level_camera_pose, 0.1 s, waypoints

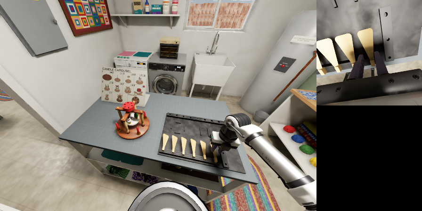R 310 549 264, -1 100 -2, 98 1 -21, 26. Base. Camera 1439, 0 66 75, 100 0 0
R578637316499600498598501479026 B500500500

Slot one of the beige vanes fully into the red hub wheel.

R577638314499600498598501479026
